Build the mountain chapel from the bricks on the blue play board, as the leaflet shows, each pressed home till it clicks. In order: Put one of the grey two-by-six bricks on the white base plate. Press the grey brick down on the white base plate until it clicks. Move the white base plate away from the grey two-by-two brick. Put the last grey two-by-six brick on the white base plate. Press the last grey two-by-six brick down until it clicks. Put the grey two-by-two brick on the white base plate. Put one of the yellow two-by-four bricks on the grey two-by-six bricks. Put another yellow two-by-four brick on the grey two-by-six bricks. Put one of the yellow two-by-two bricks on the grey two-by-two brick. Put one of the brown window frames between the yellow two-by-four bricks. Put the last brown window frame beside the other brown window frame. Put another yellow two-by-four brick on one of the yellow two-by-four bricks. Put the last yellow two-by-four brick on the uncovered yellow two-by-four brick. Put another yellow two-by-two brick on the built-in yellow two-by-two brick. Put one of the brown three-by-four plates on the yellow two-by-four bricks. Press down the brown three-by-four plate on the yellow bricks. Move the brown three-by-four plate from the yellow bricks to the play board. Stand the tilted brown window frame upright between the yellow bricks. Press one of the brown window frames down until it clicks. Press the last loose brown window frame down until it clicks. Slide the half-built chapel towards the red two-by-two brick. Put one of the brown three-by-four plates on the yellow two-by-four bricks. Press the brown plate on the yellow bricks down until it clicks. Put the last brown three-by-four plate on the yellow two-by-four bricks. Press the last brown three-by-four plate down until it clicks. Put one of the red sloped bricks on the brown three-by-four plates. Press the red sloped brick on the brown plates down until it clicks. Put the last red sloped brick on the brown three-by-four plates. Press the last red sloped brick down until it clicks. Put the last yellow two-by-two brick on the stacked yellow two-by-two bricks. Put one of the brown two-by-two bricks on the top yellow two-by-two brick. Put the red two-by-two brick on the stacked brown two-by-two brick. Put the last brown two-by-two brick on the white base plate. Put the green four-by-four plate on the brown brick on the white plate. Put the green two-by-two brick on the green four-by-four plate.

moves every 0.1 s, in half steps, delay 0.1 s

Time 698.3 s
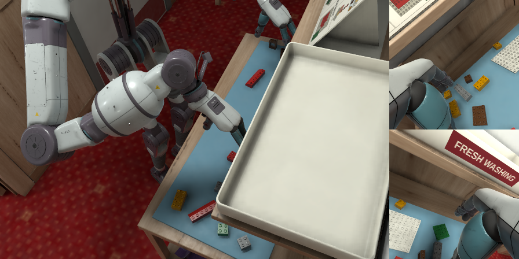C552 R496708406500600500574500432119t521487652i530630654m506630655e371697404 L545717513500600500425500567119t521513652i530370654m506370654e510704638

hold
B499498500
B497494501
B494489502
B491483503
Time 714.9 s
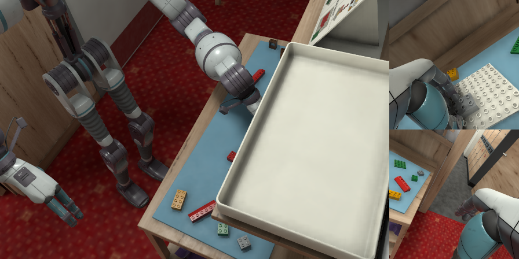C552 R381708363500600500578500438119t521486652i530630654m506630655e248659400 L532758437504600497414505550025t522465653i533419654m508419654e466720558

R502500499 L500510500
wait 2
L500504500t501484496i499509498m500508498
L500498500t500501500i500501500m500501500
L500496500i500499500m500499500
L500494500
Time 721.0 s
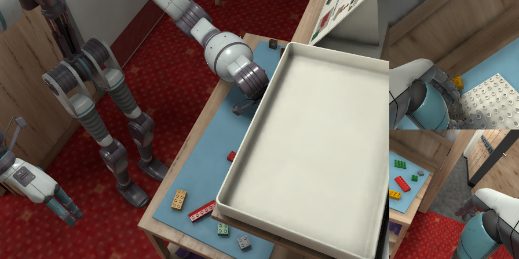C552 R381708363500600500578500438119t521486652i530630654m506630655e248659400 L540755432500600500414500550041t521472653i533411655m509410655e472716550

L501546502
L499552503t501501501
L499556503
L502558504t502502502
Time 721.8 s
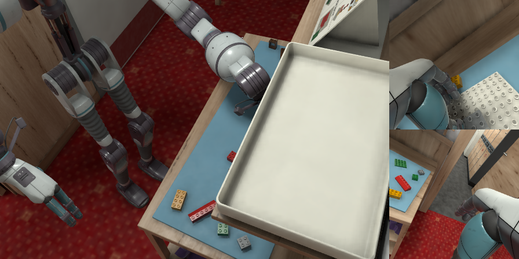C552 R380709363500600500578500438119t521486652i530630654m506630655e248659400 L540756432496600502414496550040t520471652i533411655m509410655e472716549

L501492502t503506502
L498486501
L498486501t501504501
Lt499499500
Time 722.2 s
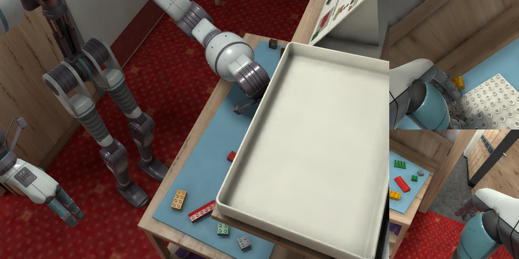C552 R382708363500600500578500438119t521486652i530630654m506630655e248659400 L540753433500600500414500550045t524476654i533411655m509410655e472716550

Lt498498499
Lt498497499
hold
L496504502e504498505
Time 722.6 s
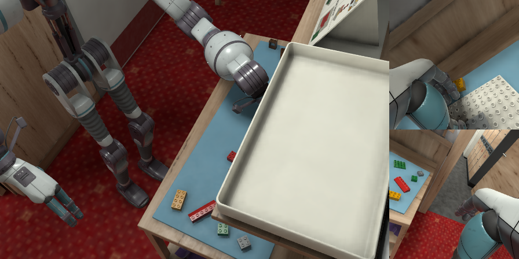C552 R381708363500600500578500438119t521486652i530630654m506630655e248659400 L540753433500600500414500550043t522474654i533411655m509410655e472716551

L488500507
L478498514499500498500
L464502522497498497500
L458512524
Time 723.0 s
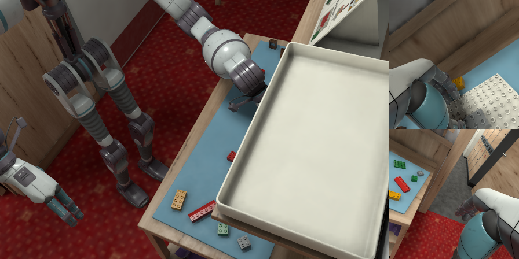C552 R382708363500600500578500438119t521486652i530630654m506630655e248659400 L537752434502600499413502550043t521474654i533411655m509410655e472716553

L470526517499500498500
L486532508
L494534502
L498526501
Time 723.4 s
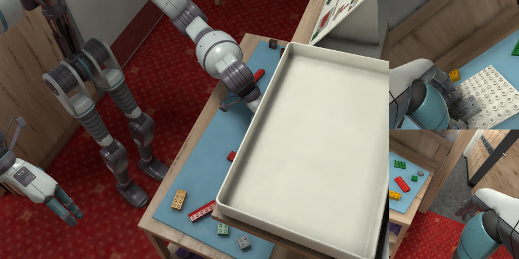C552 R381708363500600500578500438119t521486652i530630654m506630655e248659400 L532756437503600498413504550043t521474654i533411655m509410655e467720558

L498514501
hold
hold
L500504500
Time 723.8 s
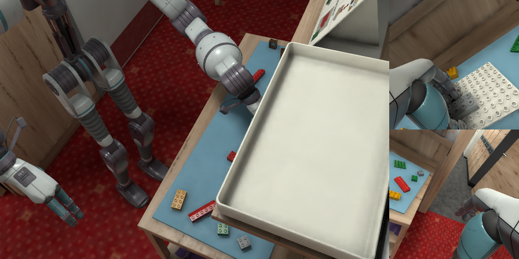C552 R381708363500600500578500438119t521486652i530630654m506630655e248659400 L532758437503600498413503550043t521474654i533411655m509410655e466720558

Lt500497500i500503500m500503500
Lt500494500i500506500m500506500
hold
Lt500494500i500506500m500506500
Lt500495500i500501500m499500500
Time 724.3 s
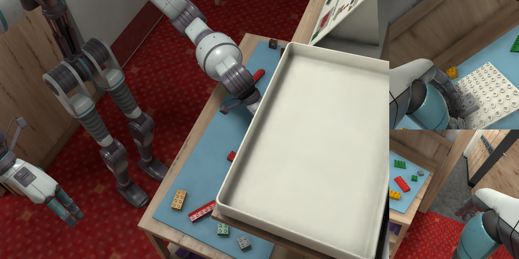C552 R381708363500600500578500438119t521486652i530630654m506630655e248659400 L532759437503600498413503550033t521469654i533416655m509416655e466720558

Lt500495500i500499500m500499500
Lt500492498i500505499m500505498
Lt502481494i499513497m500512496
Lt503470489i498519495m499517494
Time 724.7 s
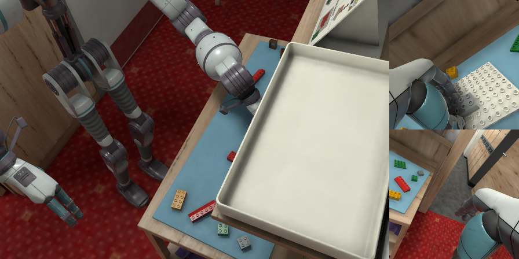C552 R381708363500600500578500438119t521486652i530630654m506630655e248659400 L532759437503600498413503550028t521465654i534417655m509417655e466720558

Lt504468488i498518494m499516494
Lt504466488i498518495m499516494
hold
hold
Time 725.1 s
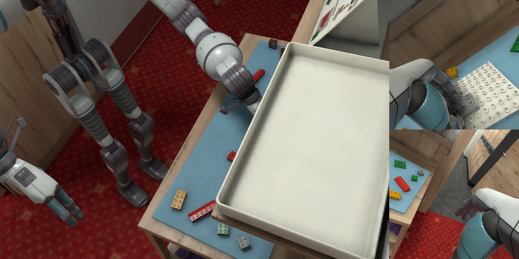C552 R381708363500600500578500438119t521486652i530630654m506630655e248659400 L532759437502600499413503550026t521465653i534419655m510419654e466720558

Li497518494
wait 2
L498488501499500498500
L499474503498498496500
L498456505498498494500
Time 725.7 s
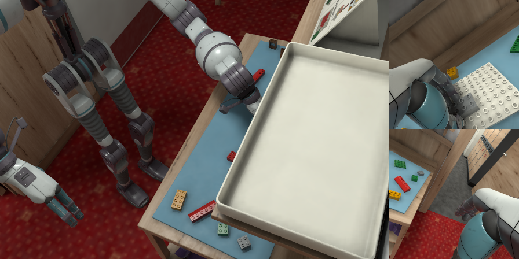C552 R381708363500600500578500438119t521486652i530630654m506630655e248659400 L532756437504600498413504549025t521465653i533419655m510419654e466720559

L493448509498500494500
L486446523496500495500e506492530
L480454541
L472482557501500502500
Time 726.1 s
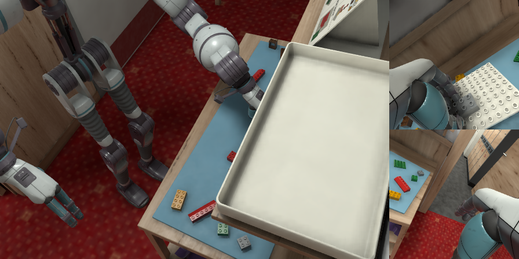C552 R381708363500600500578500438119t521486652i530630654m506630655e248659400 L530746441507600496413508549025t521465653i533419655m510419654e467719562

L463514568504500505500
L461526571504500505500
L458524570502498506500
L453522568e472500573
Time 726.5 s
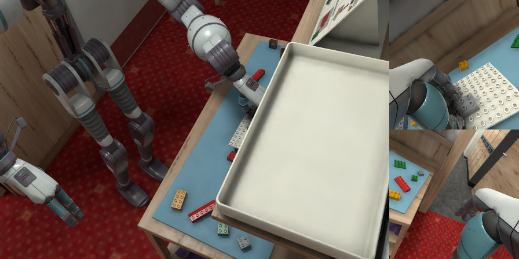C552 R381708363500600500578500438119t521486652i530630654m506630655e248659400 L522748455505600497413506549025t521465653i533419655m510419654e463720576

L450520567
L449518565
L451518560
L456518551
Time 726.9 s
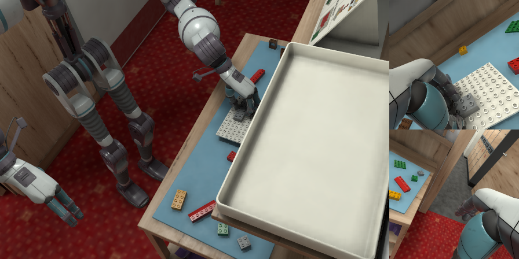C552 R381708363500600500578500438119t521486652i530630654m506630655e248659400 L511752469504600497413505548025t521465653i533419655m510419654e456720592

L464516543
L476516530
L484514520501500502500
L493510509
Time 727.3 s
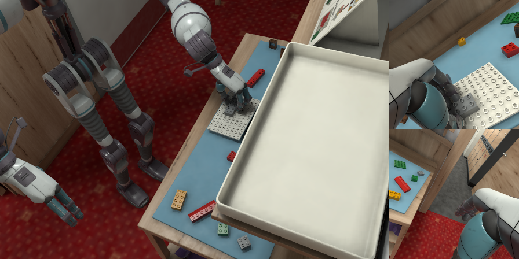C552 R381708363500600500578500438119t521486652i530630654m506630655e248659400 L504756478504600498413505548025t521465653i533419655m510419654e450719602

hold
hold
L497500499
Lt505466488
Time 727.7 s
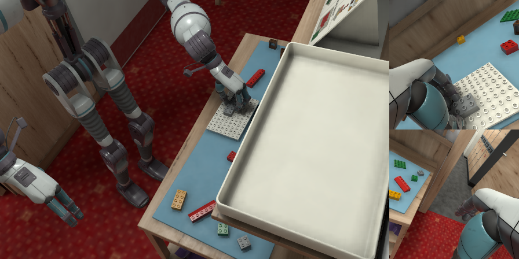C552 R381708363500600500578500438119t521486652i530630654m506630655e248659400 L504756478503600498412504548025t521465653i533419655m510419654e449718603

L500504500501500502500
L503510501500500504500
L503512501500500504500e506496500
L502510499e506498500
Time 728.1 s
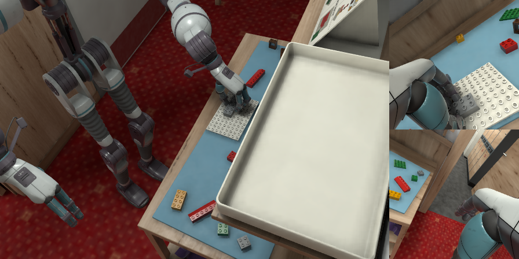C552 R381708363500600500578500438119t521486652i530630654m506630655e248659400 L504758478501600498412502548025t522465653i533419655m510419654e449718603

L500508500e502500499
L498508501e497500499
L500500500
hold
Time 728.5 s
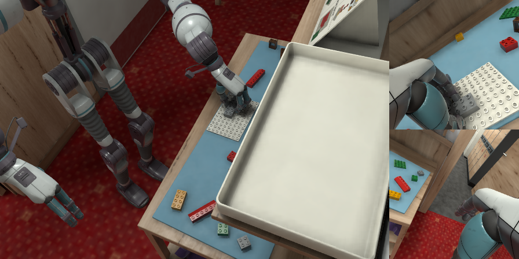C552 R381708363500600500578500438119t521486652i530630654m506630655e248659400 L504759478501600498412501548025t522465653i533419655m510419654e450718603

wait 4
Lt503476492i499512496m499511496
Lt501493498i500504499m500503499
L500498500t500501500i500499500m500499500
hold
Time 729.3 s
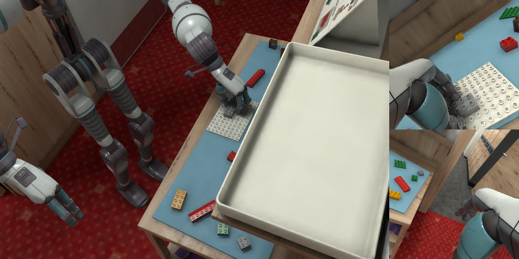C552 R381708363500600500578500438119t521486652i530630654m506630655e248659400 L504759478501600498412502548027t522466653i534419655m510419654e450718603

Li499499500m500499500
Lt500500499i500499500m500499500
Lt500502500i500497500m500497500
Lt500507500i500493500m500493500
Lt500507500
Lt500504500i500496500m499496500
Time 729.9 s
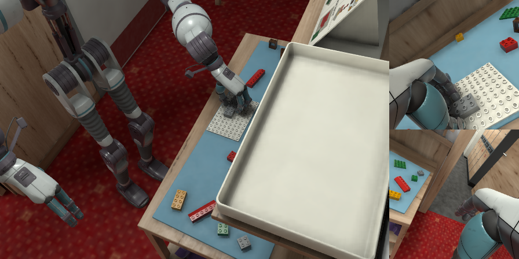C552 R381708363500600500578500438119t521486652i530630654m506630655e248659400 L504758478501600498412502548039t522472653i533412655m510413655e450718603

hold
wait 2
L500498500
L500496500
L500492500
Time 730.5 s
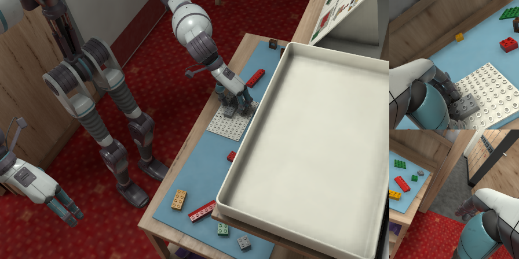C552 R381708363500600500578500438119t521486652i530630654m506630655e248659400 L504758478501600498412502548043t522474653i533410655m509410655e450718603

L501488502
L507478501501498502500
L514470503
L526474506500498500500
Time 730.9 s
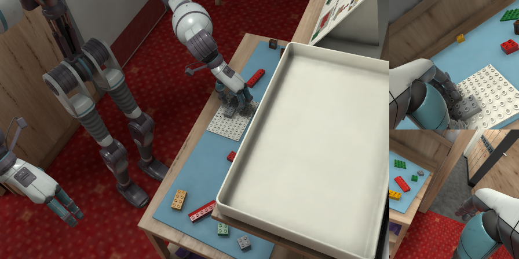C552 R381708363500600500578500438119t521486652i530630654m506630655e248659400 L504755479500600498412501548043t522474653i533410655m509410655e451718603

L532482508
L524490505
hold
hold
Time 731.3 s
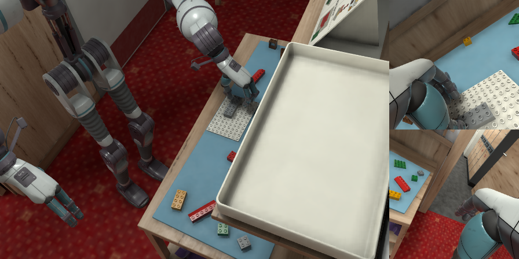C552 R381708363500600500578500438119t521486652i530630654m506630655e248659400 L510751480500600498412501547043t522474653i533410655m509410655e454716603

hold
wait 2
L500498500
hold
hold
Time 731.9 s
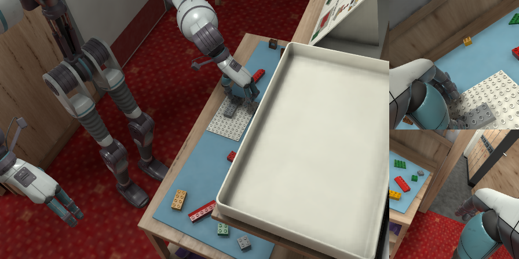C552 R381708363500600500578500438119t521486652i530630654m506630655e248659400 L510751480500600498412501547043t522474653i533410655m509410655e454716603

L500498500
hold
hold
Lt500501500i500498500m500501499
Lt500509502i498488502m499512493
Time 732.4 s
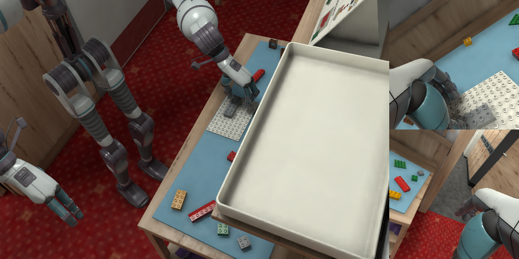C552 R381708363500600500578500438119t521486652i530630654m506630655e248659400 L510751480500600498412501547043t522474653i534410655m509411654e454716603

Lt499523502i495475502m498530472
Lt500530500i493471500m499530455
Lt500529497i491476497m502519455
Lt501519496i493485495m501507472
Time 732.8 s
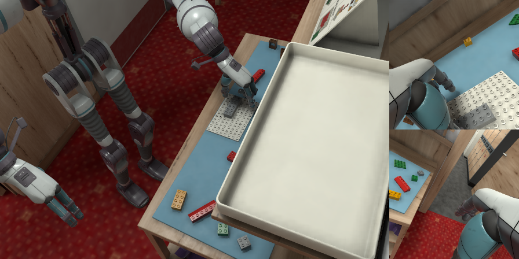C552 R381708363500600500578500438119t521486652i530630654m506630655e248659400 L510751480500600498412501547068t521500655i528381656m508442617e454716603

Lm500503488
Li498496499m500501493
Lm500500494
Lt500498501i500504502
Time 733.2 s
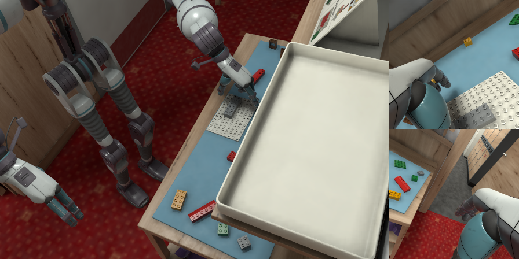C552 R381708363500600500578500438119t521486652i530630654m506630655e248659400 L510751480500600498412501547085t522514652i522370652m508446596e454716603

L513500501500498500500t500493502i500507502
L531498506502496499500
L556498513
L577500517500496500500
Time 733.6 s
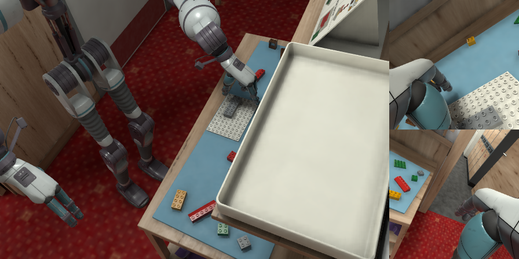C552 R381708363500600500578500438119t521486652i530630654m506630655e248659400 L516750481501600499411501545073t522507653i522382656m508446593e457715603

L592502522
L600502525500496500500
L603502524500496500500e542476497
L603502524500496500500
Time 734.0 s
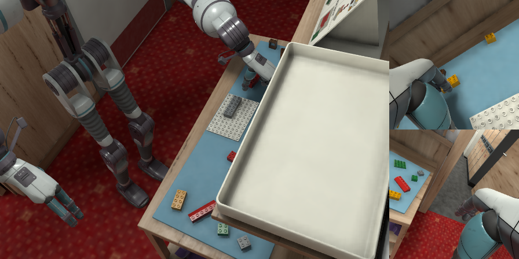C552 R381708363500600500578500438119t521486652i530630654m506630655e248659400 L534751485500600499410500543072t522507653i522382656m508446593e462712602

L604502525501496497500
L605498523501496497500
L599500523499496498500
L596500522499496498500
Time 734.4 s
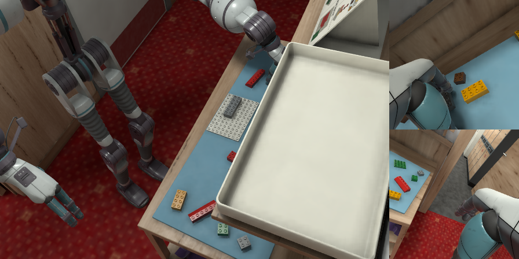C552 R381708363500600500578500438119t521486652i530630654m506630655e248659400 L557751491500600500409500541072t522507653i522382656m508446593e471707600

L582502520501496497500
L565504514501496497500
L539506510
L515502505499498498500
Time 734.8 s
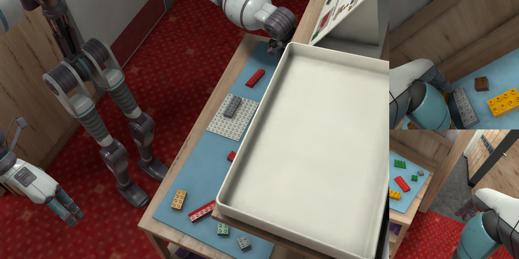C552 R381708363500600500578500438119t521486652i530630654m506630655e248659400 L574752495500600500408500538072t522507654i522382656m508446593e477704595

hold
hold
L501500497
L505506485
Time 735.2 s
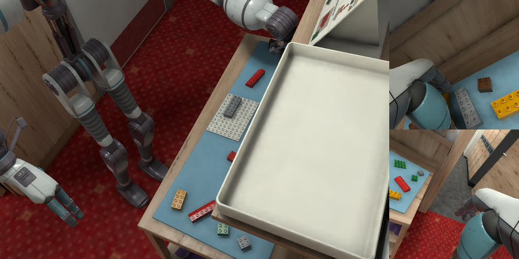C552 R381708363500600500578500438119t521486652i530630654m506630655e248659400 L574752495501600500407501538072t522507654i522382656m508446593e477704595

L509514475
L510524472
L510530476
L505532485
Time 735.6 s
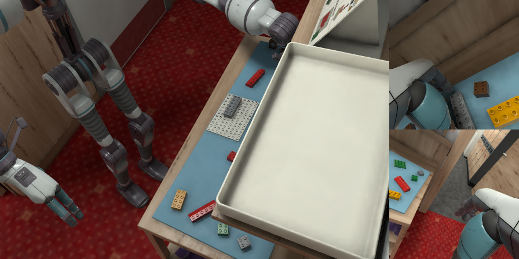C552 R381708363500600500578500438119t521486652i530630654m506630655e248659400 L576755490501600500407501538072t522507654i522382656m508446593e478705590

L500526496
L501514502
hold
hold
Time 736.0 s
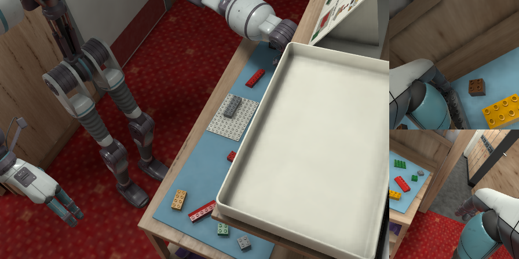C552 R381708363500600500578500438119t521486652i530630654m506630655e248659400 L576760489501600500407501538072t522507653i522382656m508446593e477707587

hold
Lt499499500
Lt499496500i499499499
Lt500496500i500499499
Lt500497499i499498498
Lt500497500i500496498
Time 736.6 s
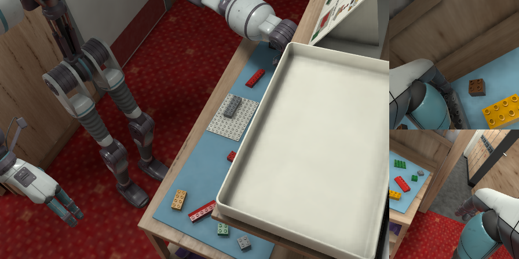C552 R381708363500600500578500438119t521486652i530630654m506630655e248659400 L576760489501600500407501538067t521503654i522386657m508446593e477707587

Lt500496500i500495498
L500496500t500497500i500490498
L497480499500508500500t500487501i500503500m500500499
L493462499499516498500t501475501i501519502m501500496
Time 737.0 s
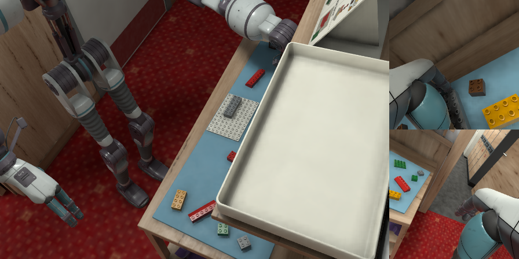C552 R381708363500600500578500438119t521486652i530630654m506630655e248659400 L576759489501600500408501538065t521499653i522382656m508446593e477707587

L481456497499524498500t502464498i502533501
L469464494497532499500t502472497i502524498m500500496e513468542
L462474492497536499500t502460489i504537486m500500496e512468543
L510508502501490502500t498511501i501517497m500500504e496510486
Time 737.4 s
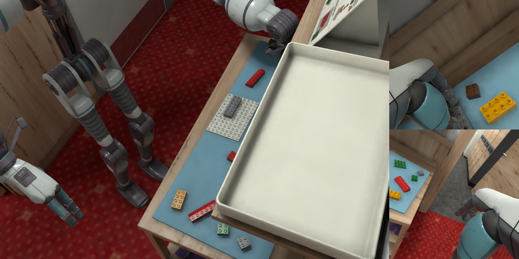C552 R381708363500600500578500438119t521486652i530630654m506630655e248659400 L571750487503600499419503559001t523458650i524426655m509446587e480700596

Lt498517503i500505500m500500506
L511514500t498518504i499494503
Lt500500501i500499500
Lt500492500i500504500
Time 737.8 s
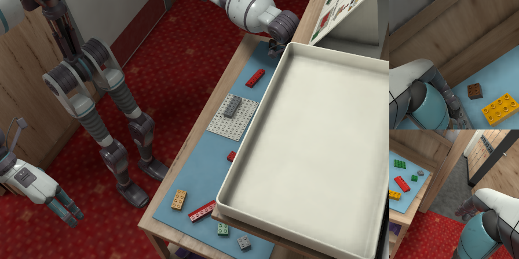C552 R382708363500600500578500438119t521486652i530630654m506630655e248659400 L574752488502600500413502549013t521472653i524430655m509446593e479703592

Lt500490500
Lt500492500
Lt500494500i500502500
Lt500494500
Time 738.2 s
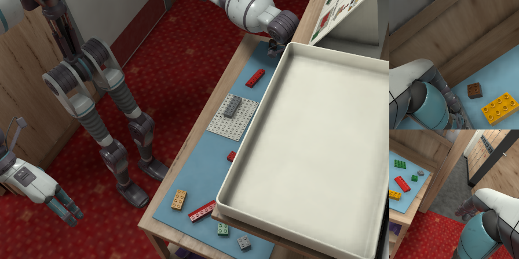C552 R381708363500600500578500438119t521486652i530630654m506630655e248659400 L574753488502600500413502549001t521461653i525435655m509446593e479703592

L499498498507500495500t500498500i499488501
L496494495518498490500t500503500i498486500
L491494489527496486500t500507500i498483501
L489496485531494485500t500510500i499487498
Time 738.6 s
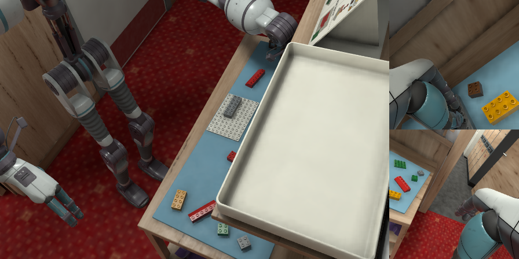C552 R381708363500600500578500438119t521486652i530630654m506630655e248659400 L573752488507599508413502548003t521460653i524427656m509446593e480703591

L487498484532496484500t500511500i499488499
L487498484532496484500t500511500i499489499
L486500487533494486500t500511500i498489500
L487498486533494486500t500512500i499489500
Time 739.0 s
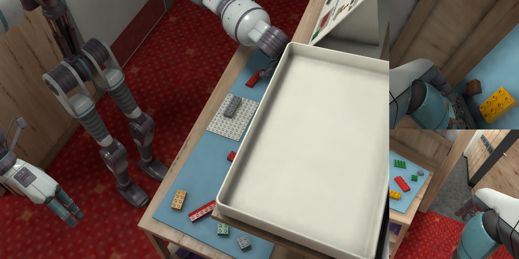C552 R381708363500600500578500438119t521486652i530630654m506630655e248659400 L571751486517594531411501546024t521473653i522411655m509446593e481705583

L487498486535496485500t500512500i499489500
L490498487534496483500t500512500i500489500
L490500487532496484500t500511500i500489500
L493504488532496484500t500511500i500489500
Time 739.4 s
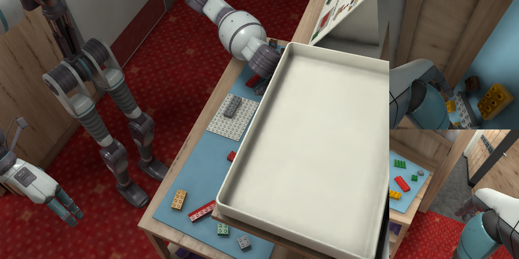C552 R381708363500600500578500438119t521486652i530630654m506630655e248659400 L569750484525581553409500542046t521487654i521397655m509446593e483706572

L494504492528496488500t500511500i500489500
Lt500511500i500489500
Lt500511500i500489500
L500500500
